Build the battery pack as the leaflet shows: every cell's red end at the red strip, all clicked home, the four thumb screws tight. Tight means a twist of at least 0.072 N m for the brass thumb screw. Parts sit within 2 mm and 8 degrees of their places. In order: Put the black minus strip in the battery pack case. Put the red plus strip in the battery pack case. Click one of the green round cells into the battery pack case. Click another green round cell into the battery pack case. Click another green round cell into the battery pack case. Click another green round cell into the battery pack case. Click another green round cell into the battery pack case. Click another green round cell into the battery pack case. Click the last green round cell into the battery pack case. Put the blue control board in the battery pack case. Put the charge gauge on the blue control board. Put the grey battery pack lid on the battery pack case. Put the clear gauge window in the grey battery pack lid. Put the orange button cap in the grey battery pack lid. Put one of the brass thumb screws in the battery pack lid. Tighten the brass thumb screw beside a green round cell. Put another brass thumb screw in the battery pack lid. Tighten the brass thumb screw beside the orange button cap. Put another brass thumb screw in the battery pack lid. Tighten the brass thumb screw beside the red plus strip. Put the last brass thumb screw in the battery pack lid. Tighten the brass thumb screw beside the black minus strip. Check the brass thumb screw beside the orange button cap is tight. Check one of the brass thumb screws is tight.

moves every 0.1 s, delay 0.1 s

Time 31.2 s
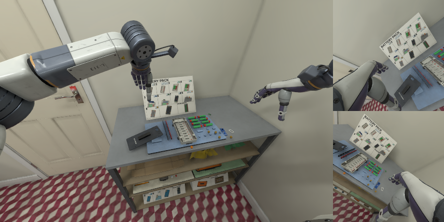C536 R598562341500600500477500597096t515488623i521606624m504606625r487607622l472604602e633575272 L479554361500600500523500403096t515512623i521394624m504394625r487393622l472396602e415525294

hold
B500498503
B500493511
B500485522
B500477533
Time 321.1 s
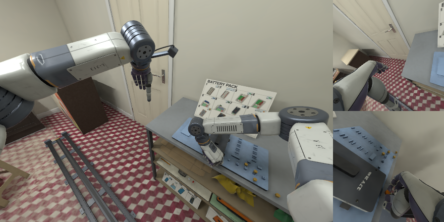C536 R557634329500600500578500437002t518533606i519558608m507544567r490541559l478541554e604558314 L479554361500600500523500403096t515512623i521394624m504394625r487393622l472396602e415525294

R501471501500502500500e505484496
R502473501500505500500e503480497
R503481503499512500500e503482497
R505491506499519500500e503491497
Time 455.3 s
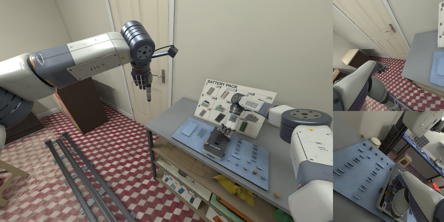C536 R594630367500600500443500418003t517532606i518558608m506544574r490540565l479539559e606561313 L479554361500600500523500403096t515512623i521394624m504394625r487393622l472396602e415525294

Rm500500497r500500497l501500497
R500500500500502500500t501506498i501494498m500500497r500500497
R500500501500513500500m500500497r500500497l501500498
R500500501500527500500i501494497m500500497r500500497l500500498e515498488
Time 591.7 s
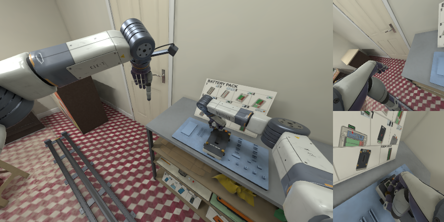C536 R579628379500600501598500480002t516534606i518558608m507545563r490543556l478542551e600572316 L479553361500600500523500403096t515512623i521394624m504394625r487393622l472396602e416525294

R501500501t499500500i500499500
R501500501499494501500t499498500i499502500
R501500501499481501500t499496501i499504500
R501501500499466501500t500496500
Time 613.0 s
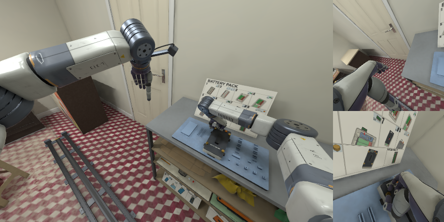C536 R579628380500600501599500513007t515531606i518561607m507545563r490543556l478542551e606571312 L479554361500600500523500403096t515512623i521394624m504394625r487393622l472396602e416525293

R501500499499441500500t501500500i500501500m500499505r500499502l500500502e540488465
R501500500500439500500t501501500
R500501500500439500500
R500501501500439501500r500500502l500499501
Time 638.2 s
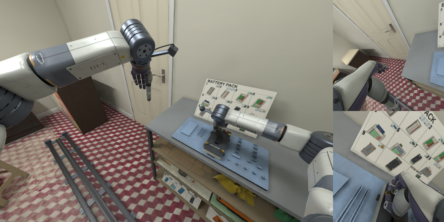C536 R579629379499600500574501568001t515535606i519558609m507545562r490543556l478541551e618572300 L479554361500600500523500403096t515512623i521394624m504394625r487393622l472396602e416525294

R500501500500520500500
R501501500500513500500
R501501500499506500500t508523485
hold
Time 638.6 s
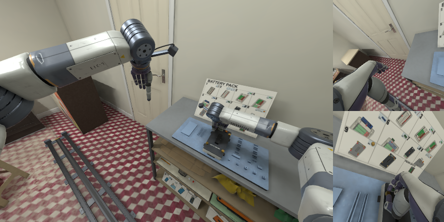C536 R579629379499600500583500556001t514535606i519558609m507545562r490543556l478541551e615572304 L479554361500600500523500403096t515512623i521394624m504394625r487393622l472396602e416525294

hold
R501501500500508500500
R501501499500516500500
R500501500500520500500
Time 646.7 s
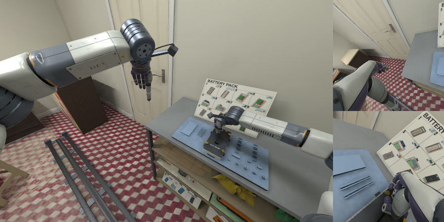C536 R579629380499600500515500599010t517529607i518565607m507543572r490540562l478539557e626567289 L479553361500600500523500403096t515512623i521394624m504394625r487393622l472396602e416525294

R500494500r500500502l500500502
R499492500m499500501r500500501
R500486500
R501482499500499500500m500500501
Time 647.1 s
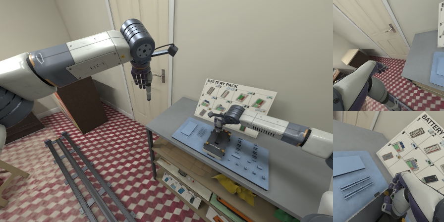C536 R579626380499600500515500599010t517529607i518565608m506544574r490540566l478539559e626567289 L479554361500600500523500403096t515512623i521394624m504394625r487393622l472396602e416525294

R503484498500496500500
R505490496500493500500
R509495494500489500500
R512498491500485500500
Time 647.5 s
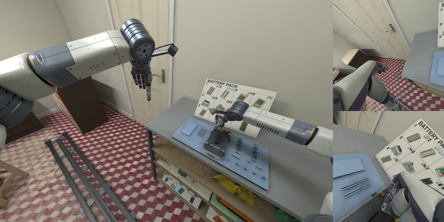C536 R581621379499600500509500600010t518529607i518565608m506544574r490540566l478539559e628564286 L479553361500600500523500403096t515512623i521394624m504394625r487393622l472396602e416525294

R515500489500482500500
R516501488500480500500
R517500487500479500500
R517500487500478500500
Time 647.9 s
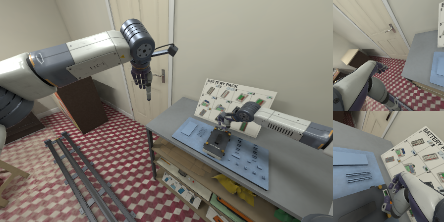C536 R586621374500600500484500599010t518529607i518565608m506544574r490540566l478539559e632561278 L479553361500600500523500403096t515512623i521394624m504394625r487393622l472396602e415525294

R517500488500478500500
R516500488500480500500
R514500490500482500500
R512501491500485500500
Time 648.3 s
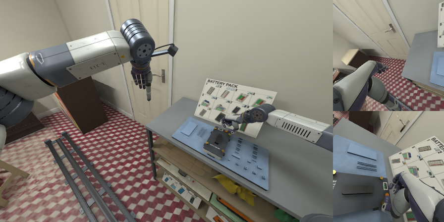C536 R593621370500600500457500590010t518529607i518565608m506544574r490540566l478539559e634559273 L479554361500600500523500403096t515512623i521394624m504394625r487393622l472396602e415525294

R508505494500489500500
R506509496500493500500
R503512498
R501511499
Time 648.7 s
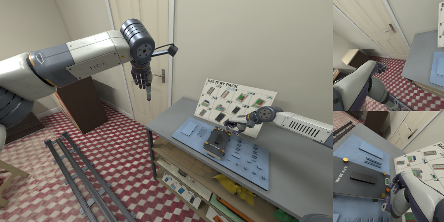C536 R596623367500600500445500584010t518529607i518565608m506544574r490540566l478539559e635559272 L479554361500600500523500403096t515512623i521394624m504394625r487393622l472396602e416525294

R500508500
hold
R500501500
hold
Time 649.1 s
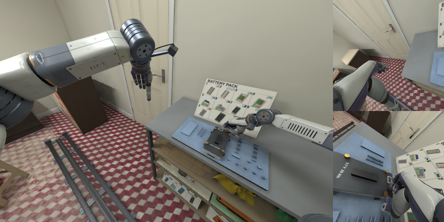C536 R596626367500600500445500584010t518529607i518565608m506544574r490540566l478539559e635559272 L479554361500600500523500403096t515512623i521394624m504394625r487393622l472396602e416525294

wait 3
R500501500
R499502500
R499505501
R499507501
R500508500
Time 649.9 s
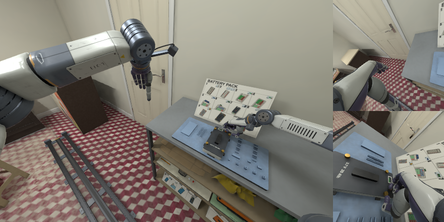C536 R596627367500600500445500584010t518529607i518565608m506544574r490540566l478539559e634559273 L479553361500600500523500403096t515512623i521394624m504394625r487393622l472396602e416525294

R500506500
R500503500
R500501500
hold
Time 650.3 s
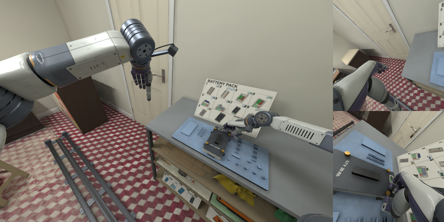C536 R596629367500600500445500584010t518529607i518565608m506544574r490540566l478539559e634560273 L479554361500600500523500403096t515512623i521394624m504394625r487393622l472396602e416525294

hold
Rt500505500i500495500
hold
Ri501494500
Ri501494500
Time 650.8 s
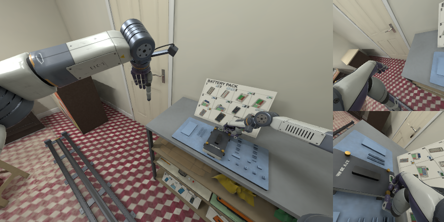C536 R596629367500600500445500584003t518533607i518560608m506544574r490540566l478539559e634560273 L479554361500600500523500403096t515512623i521394624m504394625r487393622l472396602e416525294

Rt500497500i501494500
Rt501502498i501496497m500500499
Rt501512492i502488491m500500497r500500498l500500498
Rt502521487i504482485r500500497l501500497
R501500499500504500500t503521487i505480485m500500497r500500497
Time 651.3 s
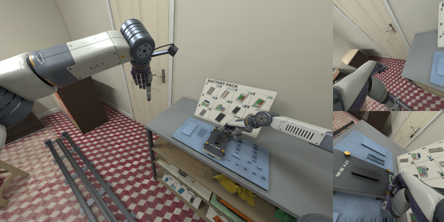C536 R596629367500600500445500584002t518533606i518557608m507544572r490540565l478539558e634560273 L479554361500600500523500403096t515512623i521394624m504394625r487393622l472396602e416525293

R501500499500511499500t503523486i505478484m500500497r500500497l501501497
R501500499500517499500m500500497r500500497
R501501500500520500500m500500497r500500497l500500498
R501501500500517500500i505477483m500500497r500500497l500500498
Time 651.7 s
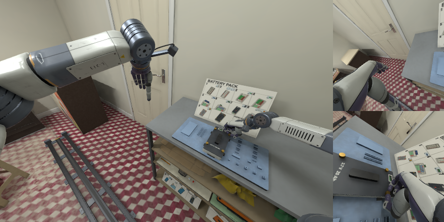C536 R596629367501600500459500591001t516534606i519558608m507544569r490540561l479540555e635559272 L479554361500600500523500403096t515512623i521394624m504394625r487393622l472396602e416525294

hold
R501501500500503500500t505523485m500500497r500501497l500501498
hold
hold
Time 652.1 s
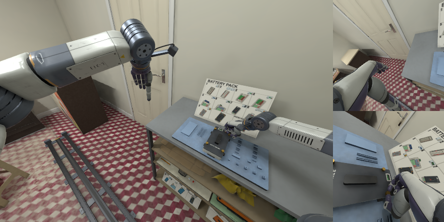C536 R596629367500600500469500595001t515534607i519558609m507544565r490541558l479541552e635559271 L479554361500600500523500403096t515512623i521394624m504394625r487393622l472396602e416525294

R502501500500508500500m500501498r500501499l500501499
R502501500499516500500
R502501500500521500500
R502501500500520500500t507523484r499501499
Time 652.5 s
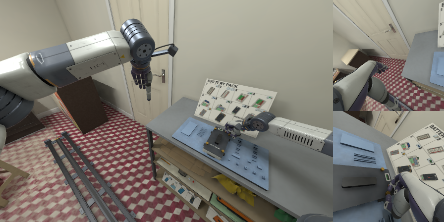C536 R596629367500600500482500598001t514534607i519558609m507545563r490542556l478542551e635559271 L479554361500600500523500403096t515512623i521394624m504394625r487393622l472396602e416525294

R502501500500514500500
hold
hold
hold
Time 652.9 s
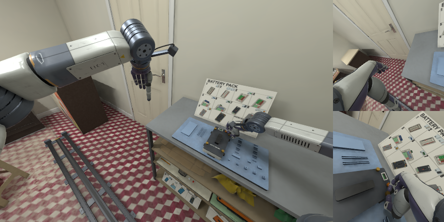C536 R596629367500600500497500600001t514534607i519557609m507545563r490542556l478542551e635559272 L479554361500600500523500403096t515512623i521394624m504394625r487393622l472396602e416525294

R501501500500508500500
R501501499500516500500
R501501499500520500500
R501501500500520500500
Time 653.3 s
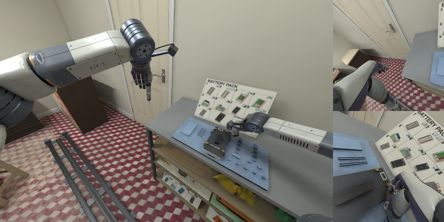C536 R596629367500600500510500599001t514534607i519557609m507545563r490542556l478542551e634560273 L479554361500600500523500403096t515512623i521394624m504394625r487393622l472396602e416525294

R501501500500513500500
R501501500500506500500
hold
Rt509523483i505478483r500501500
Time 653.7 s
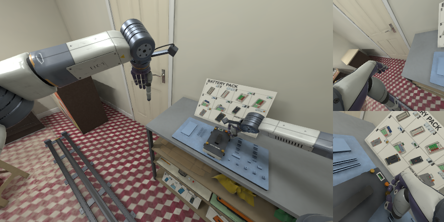C536 R596629367500600500525500597001t513534607i519557609m507545563r490542556l478542551e634561274 L479554361500600500523500403096t515512623i521394624m504394625r487393622l472396602e416525294

hold
R501501500500505500500
R501501500500512500500
R500501500500518500500
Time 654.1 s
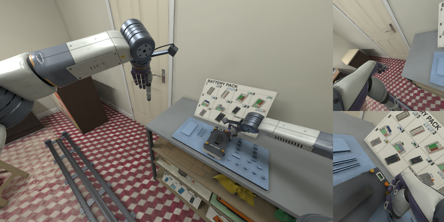C536 R596629367501600500531500595001t515534607i518557608m507545563r490543556l478542551e633561275 L479553361500600500523500403096t515512623i521394624m504394625r487393622l472396602e416525294

R500501500500520500500
R500501500500517500500
Rt508524483i505479485
hold
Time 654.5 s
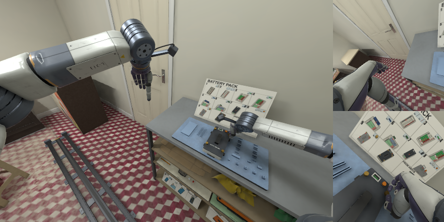C536 R597629367501600500550499586001t515534607i518557608m507545563r490543556l478542551e632563278 L479553361500600500523500403096t515512623i521394624m504394625r487393622l472396602e416525294

hold
R498502501500508501500
R498502500500516501500
R498502500499521500500
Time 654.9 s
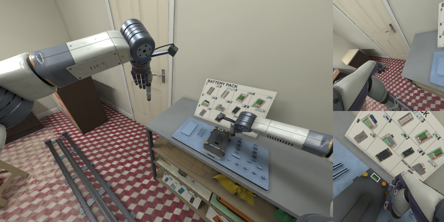C536 R597629367500600500556500583001t514534607i519557608m507545563r490543556l478542551e631564280 L479553361500600500523500403096t515512623i521394624m504394625r487393622l472396602e416525294

R499502500499520500500t510524482
R499502501500513500500
R498502501
hold
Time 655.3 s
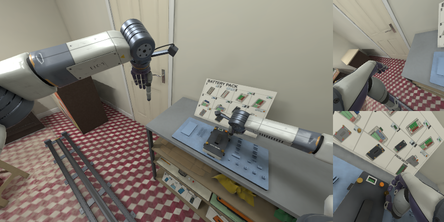C536 R597629366500600500572499569001t514534607i519556608m507545563r490543556l478542551e629566284 L479553361500600500523500403096t515512623i521394624m504394625r487393622l472396602e416525294

hold
Ri505480486
Rt506514492i502489494
Rt501500500i500499500
Rt500498500i500502500
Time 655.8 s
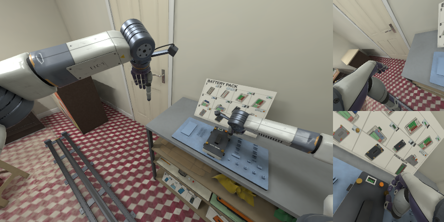C536 R597629366501600500572499569001t514534607i519556608m507545563r490543556l478542551e629566284 L479553361500600500523500403096t515512623i521394624m504394625r487393622l472396602e415525294

Rt500495501i499504500
Rt501493500i499509500m500499503r500499502l500499501
Rt503493500i499508500m500500506r500500504l500500503
Rt503499499i500504500m500500506r500499504l501498505
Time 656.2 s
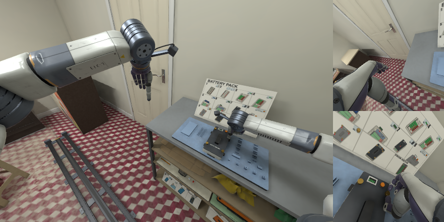C536 R596629366500600500572500569010t515528608i518563608m507544565r490542557l478541552e629567284 L479554361500600500523500403096t515512623i521394624m504394625r487393622l472396602e416525293

Rt502502499i500501500m500500506r500498506l500499503
R500499500m500499505r500498505l501498504
R500497500m500499504r500499504
R500495500l501499503
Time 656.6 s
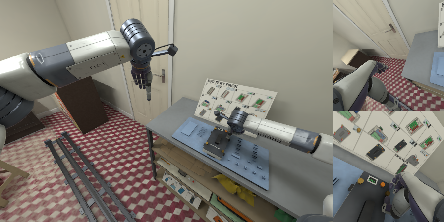C536 R596629366500600500572500569010t517529606i518565608m507543573r490540564l479539558e629567284 L479553361500600500523500403096t515512623i521394624m504394625r487393622l472396602e416525294

R500494500r500500502
R500490500r500500501
R500485500
R498483499499497500500
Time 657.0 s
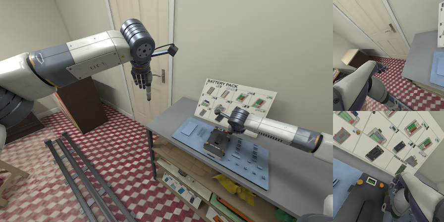C536 R596625366500600500572500569010t517529606i518565608m507543574r490540566l479539559e629566283 L479553361500600500523500403096t515512623i521394624m504394625r487393622l472396602e416525294

R493486497500493500500
R487491495500487500500
R481496493500481500500
R475500491500475500500
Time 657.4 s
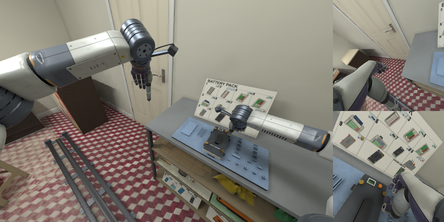C536 R593621365500600500564500577010t517529606i518565608m507543574r490540566l479539559e631564281 L479554361500600500523500403096t515512623i521394624m504394625r487393622l472396602e416525294

R470501489500469500500
R467500487500466500500
R466500486500465501500
R465500486500464501500
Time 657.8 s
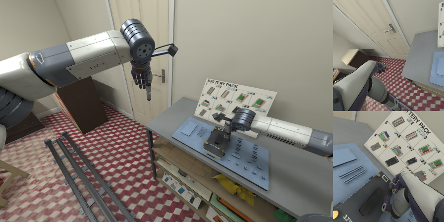C536 R581621361501600500527500596010t517529606i518565608m507543574r490540566l479539559e633562277 L479554361500600500523500403096t515512623i521394624m504394625r487393622l472396602e416525294

R465500487500464501500
R466500487500465500500
R467500488500466500500
R470500489500469500500
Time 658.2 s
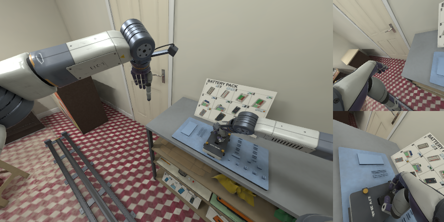C536 R568621355501600500480500598010t517529606i518565608m507543574r490540566l479539559e633561275 L479554361500600500523500403096t515512623i521394624m504394625r487393622l472396602e416525294

R475500491500474501500
R481503492499480501500
R487508495499486501500
R492512497500492500500
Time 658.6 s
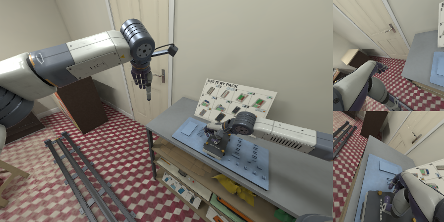C536 R559621352501600500449500586010t517529606i518565608m507543574r490540566l479539559e633562277 L479553361500600500523500403096t515512623i521394624m504394625r487393622l472396602e416525294

R497512499
R499509499500499500500
R500505500
hold
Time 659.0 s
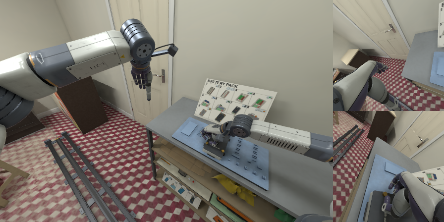C536 R557625351500600500445500583010t517529606i518565608m507543574r490540566l479539559e632563278 L479554361500600500523500403096t515512623i521394624m504394625r487393622l472396602e416525294

hold
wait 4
R500501500
R501503500
R501505501
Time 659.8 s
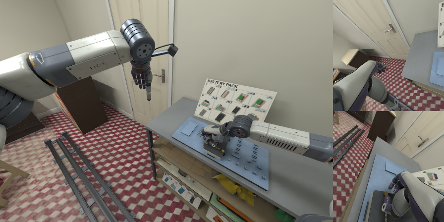C536 R557626351500600500445500583010t517529606i518565608m507543574r490540566l479539559e632563278 L479554361500600500523500403096t515512623i521394624m504394625r487393622l472396602e416525294

R500507501
R500507501
R500506500
R500503500
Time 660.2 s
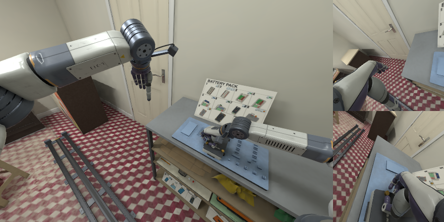C536 R557629352500600500445500583010t517529606i518565608m507543574r490540566l479539559e632564278 L479554361500600500523500403096t515512623i521394624m504394625r487393622l472396602e416525294

R499502500
R500501500
hold
hold
hold
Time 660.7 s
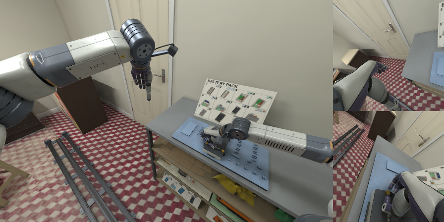C536 R557629352500600500445500583010t517529606i518565608m507543574r490540566l479539559e632564278 L479554361500600500523500403096t515512623i521394624m504394625r487393622l472396602e416525294

Rt500505500i500495500
hold
Ri500495500
Rt501501500i501495500
Rt500497500i500495500
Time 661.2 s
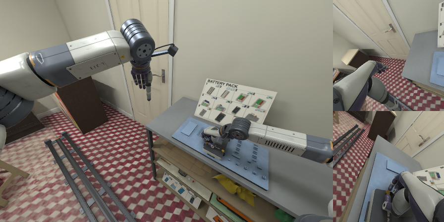C536 R557629352500600500445500583003t517533607i518559608m507543574r490540566l479539559e632564278 L479553361500600500523500403096t515512623i521394624m504394625r487393622l472396602e416525294

Rt500498499i500499499
Rt501508496i502492495m500500499r500500499l500501499
Rt502518491i503484489m500500497r500500497l500501498
R500500499500501500500t503522487i505480485l501500497
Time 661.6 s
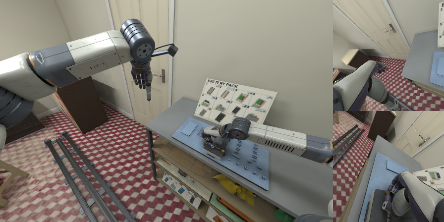C536 R557629352500600500445500583001t518534606i519558608m507543572r490540565l479539558e632564278 L479554361500600500523500403096t515512623i521394624m504394625r487393622l472396602e416525294

R500500499500508500500m500500497r500500497l501501497
R500500500500515500500t503522486i504477484m500500497r500500497
R500500500500520500500m500500497r500500497l500500498e498500505
R500501500500519500500m500500497r500500497l500500498
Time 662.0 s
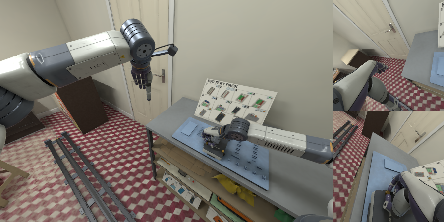C536 R557629352500600500459500591001t516534606i519557608m507543568r490540561l479540555e632565279 L479553361500600500523500403096t515512623i521394624m504394625r487393622l472396602e416525294

R500501500500513500500
Rt506523484i505478482m500500497r500501497l500501498
hold
hold
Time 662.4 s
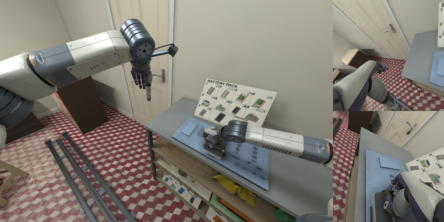C536 R557629352500600500470500595001t515534606i519557609m507543565r490541558l478541552e631565280 L479553361500600500523500403096t515512623i521394624m504394625r487393622l472396602e416525294

R501501500500508500500m500501498r500501498l500501499
R501501500500516500500
R501501500500521500500
R501501500500520500500i505478483m500501499r499502499
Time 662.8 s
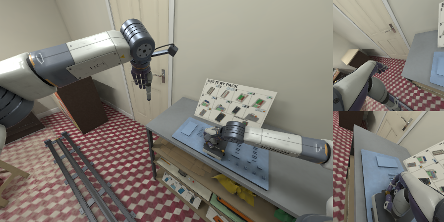C536 R558629351500600500486500599001t514535606i519557609m507544563r490542556l478542551e630566282 L479553361500600500523500403096t515512623i521394624m504394625r487393622l472396602e416525294

R501501500500513500500
hold
hold
hold
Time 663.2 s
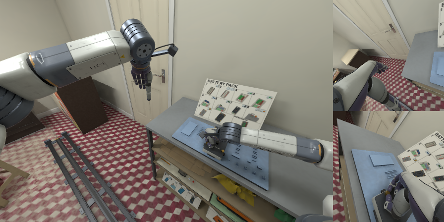C536 R558629351500600500497500600001t514535607i519557609m507545563r489543556l478542551e629567283 L479553361500600500523500403096t515512623i521394624m504394625r487393622l472396602e416525294

Rt504512493i502488492
Rt499500500i500499500
Rt499498500i498502500
Rt499496500i497504500
Rt500491501i498510499m500499503r500499502l500500502
